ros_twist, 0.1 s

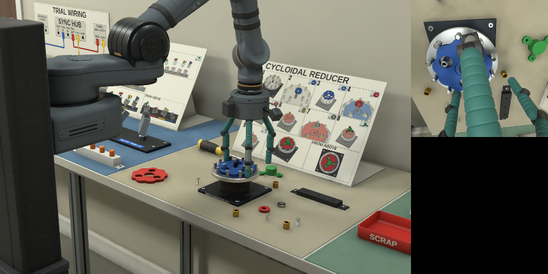R 516 -124 70, 0 0 -100, 76 65 0, 113. Base. Camera -650 -1079 655, 69 65 -32, 69 -72 1

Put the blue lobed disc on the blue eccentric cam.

twist: {linear: {x: 0.001, y: 0.000, z: -0.003}, angular: {x: 0.00, y: 0.00, z: 0.00}}
gripper: {position: 0.123}
cmd_vel: {linear: {x: 0.000, y: 0.000}, angular: {z: 0.00}}
